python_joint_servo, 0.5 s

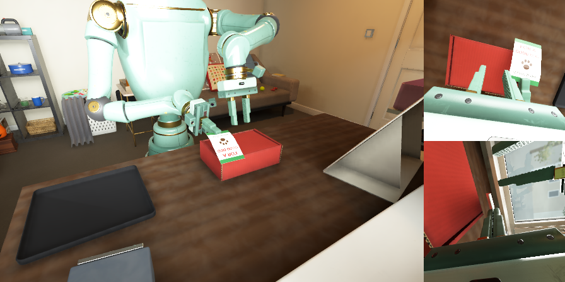R joints 24 23 -58 109 -25 -74 6, 524 -90 129, 98 2 -21, 21 -3 98, 0. L joints 95 7 -100 79 100 -87 93, 549 -15 160, 26 -3 -96, -15 -99 -1, 35. Torso joints 319. Base. Camera 1007 -458 404, -72 53 -45, 59 81 0
right.servo_j([0.425, 0.393, -1.007, 1.908, -0.434, -1.294, 0.113])
right.gripper.move(0.000)
left.servo_j([1.656, 0.124, -1.753, 1.383, 1.744, -1.515, 1.620])
left.gripper.move(0.035)
torso.move(0.319)
base.move(0.000, 0.000, 0.000)

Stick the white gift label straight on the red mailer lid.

right.servo_j([0.397, 0.201, -1.113, 1.828, -0.536, -1.383, 0.134])
left.servo_j([1.655, 0.122, -1.753, 1.379, 1.743, -1.514, 1.618])
